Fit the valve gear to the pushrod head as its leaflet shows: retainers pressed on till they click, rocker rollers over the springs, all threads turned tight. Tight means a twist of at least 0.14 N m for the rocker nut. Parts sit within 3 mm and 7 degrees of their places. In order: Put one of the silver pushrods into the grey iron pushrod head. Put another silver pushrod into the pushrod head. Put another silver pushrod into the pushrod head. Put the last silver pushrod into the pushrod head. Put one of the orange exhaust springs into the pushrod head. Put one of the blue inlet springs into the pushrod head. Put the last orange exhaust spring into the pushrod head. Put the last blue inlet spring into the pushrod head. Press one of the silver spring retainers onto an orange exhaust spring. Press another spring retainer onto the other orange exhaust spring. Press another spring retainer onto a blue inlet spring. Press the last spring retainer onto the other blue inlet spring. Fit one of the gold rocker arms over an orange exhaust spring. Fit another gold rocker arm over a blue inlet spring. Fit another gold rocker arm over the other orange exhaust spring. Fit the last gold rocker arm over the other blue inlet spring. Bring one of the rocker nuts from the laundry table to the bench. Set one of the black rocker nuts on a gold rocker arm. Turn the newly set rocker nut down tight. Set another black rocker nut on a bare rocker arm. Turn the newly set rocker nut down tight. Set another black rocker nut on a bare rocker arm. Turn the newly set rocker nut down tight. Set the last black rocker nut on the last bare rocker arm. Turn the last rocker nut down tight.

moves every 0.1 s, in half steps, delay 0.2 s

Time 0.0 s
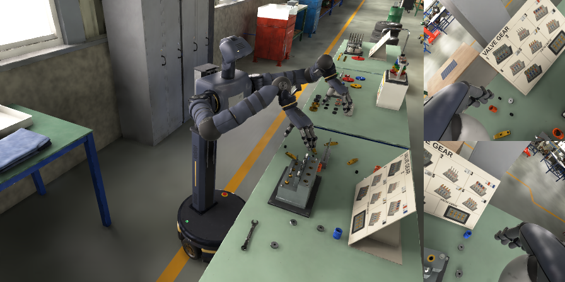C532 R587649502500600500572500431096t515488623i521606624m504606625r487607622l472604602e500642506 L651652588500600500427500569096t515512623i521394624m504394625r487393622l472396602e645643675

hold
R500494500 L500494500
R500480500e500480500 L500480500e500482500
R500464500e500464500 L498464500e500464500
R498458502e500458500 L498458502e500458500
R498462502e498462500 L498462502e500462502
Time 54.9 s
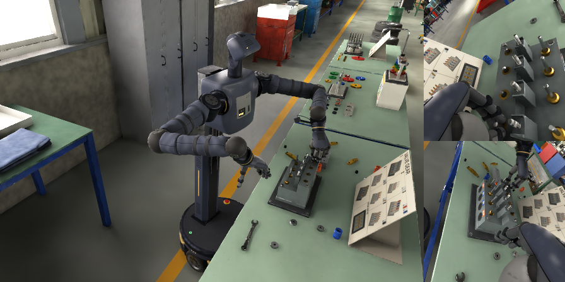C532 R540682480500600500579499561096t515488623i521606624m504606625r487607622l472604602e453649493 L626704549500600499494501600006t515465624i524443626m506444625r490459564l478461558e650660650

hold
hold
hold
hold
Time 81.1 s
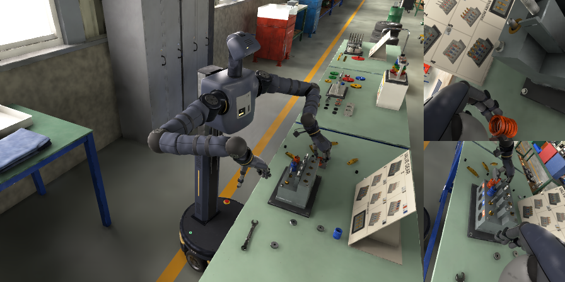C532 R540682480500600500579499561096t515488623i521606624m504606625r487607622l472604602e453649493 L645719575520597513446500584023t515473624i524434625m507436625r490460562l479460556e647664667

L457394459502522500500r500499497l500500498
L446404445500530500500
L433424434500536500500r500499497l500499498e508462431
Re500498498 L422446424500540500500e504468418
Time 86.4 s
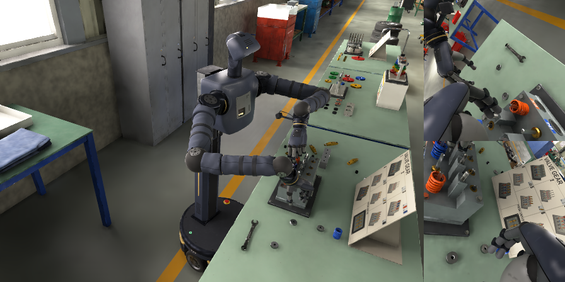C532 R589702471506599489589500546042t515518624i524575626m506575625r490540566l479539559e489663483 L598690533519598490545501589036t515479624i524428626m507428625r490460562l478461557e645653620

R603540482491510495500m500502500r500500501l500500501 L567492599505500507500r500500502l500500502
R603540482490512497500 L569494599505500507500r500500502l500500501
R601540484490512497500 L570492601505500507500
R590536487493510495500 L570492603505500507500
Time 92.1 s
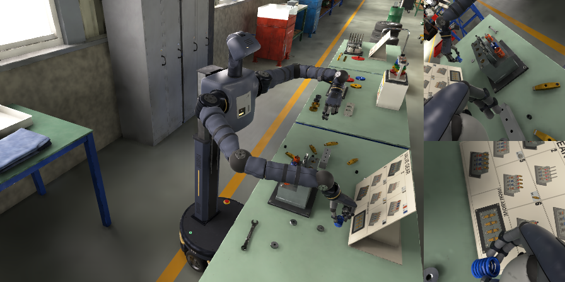C532 R630715467509597477594500535024t515526624i523566625m506565625r490540561l479540555e530668491 L659682622500600500547500588036t515479624i524428626m507428625r490460566l479461560e630647705

R451438591502470502500i500495499l500501498
R448450595502468500500t500509498r499501497
R446458598502466500500l500500498
R446460600502466502500
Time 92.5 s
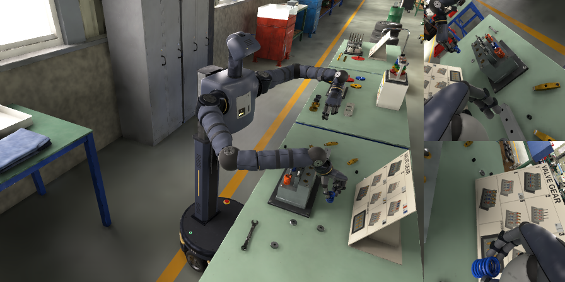C532 R621697483513597478586500551024t515527624i524566625m506565625r490542559l479541553e519662486 L659682622500600500547500588036t515479624i524428626m507428625r490460566l479461560e630647705

R446458600502468502500r500501499l500500499
R448456600502468500500e481486494
R448462600502466500500e490488497
R446470600502466502500e492492497
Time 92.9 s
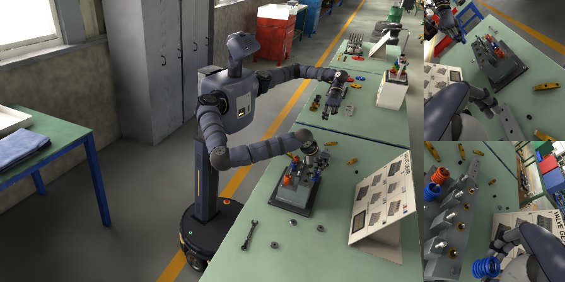C532 R610688505517597482571501571023t514527624i524565625m506565625r490542557l478541551e511661484 L659682621500600500547500588036t515479624i524428626m507428625r490460566l479461560e630647705

R453494589502470502500
R464534568502476502500
R479556544504484500500
R490554519t501507498i499496499
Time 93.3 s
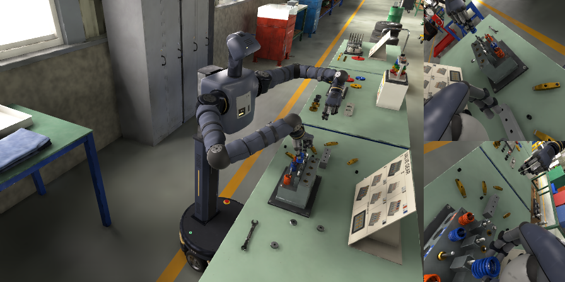C532 R599682527521597486552501586023t514527624i524565625m506565625r490543556l478542551e509659483 L659682622500600500547500588036t515479624i524428626m507428625r490460566l479461560e630647705

R495538505t501506499m500497499
Ri499497499r500500501l501500501
R500502500
Rl501499502
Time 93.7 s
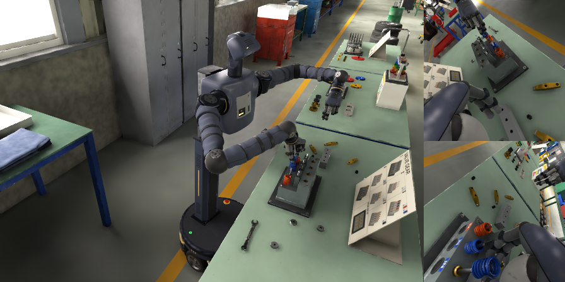C532 R595693533522597489545500589024t515526624i524565625m506565625r490543556l478542551e507665484 L659682621500600500547500588036t515479624i524428626m507428625r490460566l479461560e630647705

hold
R500508498
R498524498
R496540498
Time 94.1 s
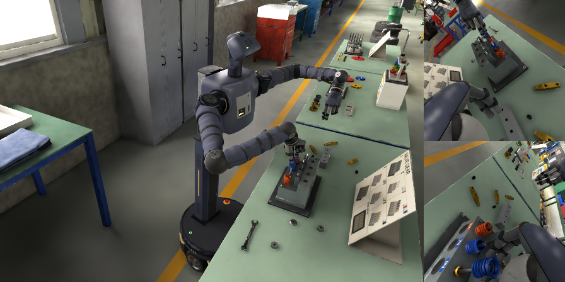C532 R596694533522597489545500589024t515526624i524566625m506565625r490543558l479541553e507665484 L659682622500600500547500588036t515479624i524428626m507428625r490460566l479461560e630647705

R498548500
R500546500
R500538500
R500530500
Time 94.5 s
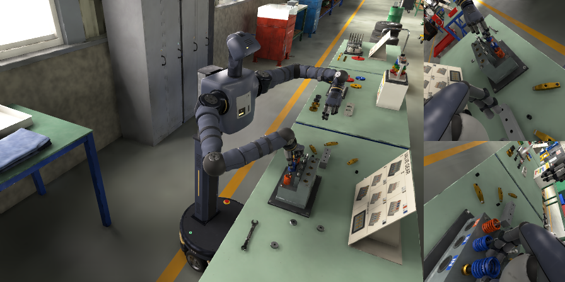C532 R595701532522597489545500589024t515526624i524566625m506565625r490543558l479541553e505669485 L659682622500600500547500588036t515479624i524428626m507428625r490460566l479461560e630647705

R498522500
R498514500
hold
hold
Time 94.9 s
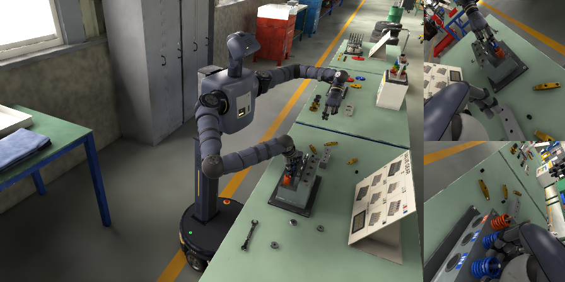C532 R595709532522597489545500589024t515526624i524566625m506565625r490543558l479541553e504672485 L659682622500600500547500588036t515479624i524428626m507428625r490460566l479461560e630647705

hold
Lt500501500i500498500m500501500
R500500500 Lt500508501i499490501m499508496
Lt500520501i496478501m498525477
Lt500528500i494474500m499526462
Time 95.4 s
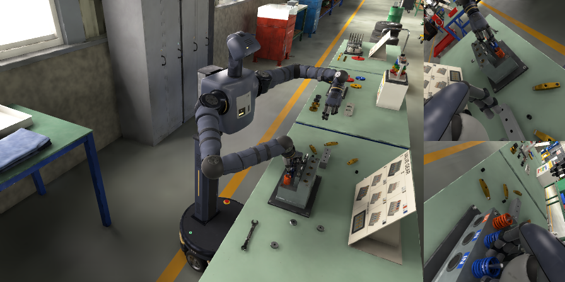C532 R595709532522597489545499589024t515526624i524566625m506565625r490543558l479541553e504672485 L659682622500600500547500588036t515479624i524427626m507428625r490460566l479461560e630647705

Lt500526498i493479498m499517461
Li494487496m500505473
Li498494498m501502486
Li499497499
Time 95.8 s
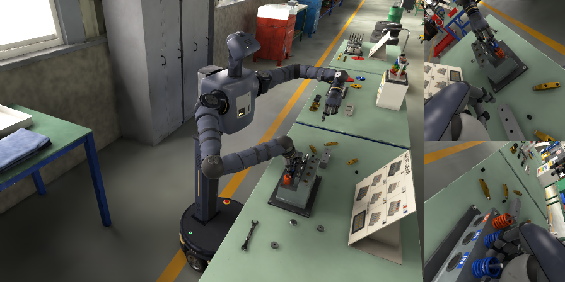C532 R595709532522597489545500589024t515526624i524566625m506565625r490543558l479541553e504672485 L659682622500600500547500588063t515505625i519400626m505455589r490460566l479461560e630647705

Lm501501497
Rt501506499i500497500m500498500r500499501 L500500500t500494501i499507501
Rt500502500i500499500m500499500r500499500 L507508489500492500500t500485501i499511501
Rt500499500i500501500m500501500r500500499 L519520472500484500500t500485499i499512501
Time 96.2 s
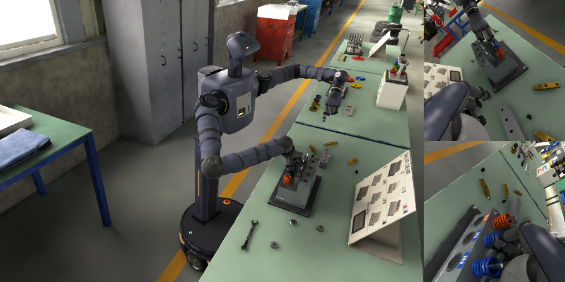C532 R595709532522597489545500589024t515526624i524566625m506565625r490543558l479541553e504672485 L659682622500600500547500588071t515512623i516394624m506457575r490460566l479461560e630647705

R500500500t500498500i500502500m500502500r500501499 L532534455500474500500t500487495i500513493
R500498500t500497500i500503500m500503500 L541544443500466500500t500489488i500514487
R500482500t500496500i500504500m500504500e503482494 L549552429500458500500t501489484i501513483e527510463
R498460500m500505500r500500501l500500501e505474493 L554558420500452498500t501490487i501510488
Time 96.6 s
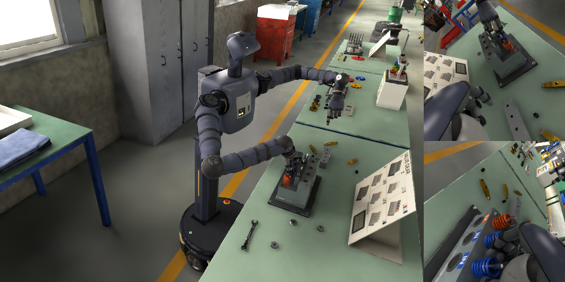C532 R595709532522597489546500589027t515525625i524567625m506566625r490542558l479541553e504672486 L663686616499600500536500593047t515496623i515409624m507457575r490460566l479461560e632649702

R486444486500502502500r500499502 L558558416498450498500t499498497i500501499m500500499
R469436470502506504500i500502500r500497504l500499502 L558562416498450498500t499494499i500504499m500500498r500500498l500499498
R446448447503512506500r500498504 L558562416500450498500t500498499i500502499m499500500r499500500l500499500
R424466426505518509500l500500502 L558560416500450498500t501496498i501503498m500500499
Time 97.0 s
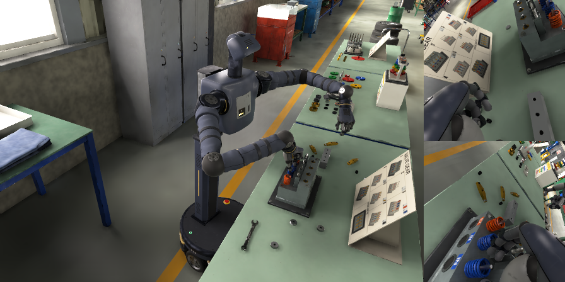C532 R594702531521597489546500589035t514521625i524571625m506571625r490542559l479541554e504668484 L675699599499600500502500600028t516484608i516424608m507457575r490460566l479461560e640652691

R414474415507520509500r500500502l500500502 L557560414498450498500t500503498i500500499m500500501r500500501l500500501
R412476415507520509500r500500502 L557560414498450496500t500500499
R414476415507520511500r500500502l500500502 L558562416500450496500
R416476415507520511500r500500502 L560560419500450498500t501498500e513522395
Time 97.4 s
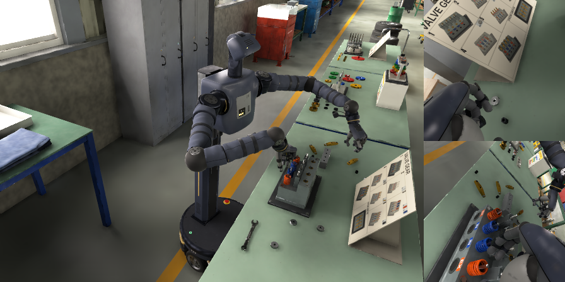C532 R579692516515598490557500582036t514521625i524572625m506572625r490540563l478540556e485661483 L688712580498600500465499594025t516481607i516426608m506457574r490460566l478460559e646658675

R416476415507520509500r500500502l500500502 L553556426500454498500e504522398
R414476415509520509500 L546550437498462496500e500522403
R419476422507518509500 L529546459498474498500
R429480433505516507500l501499501 L514538482500488498500
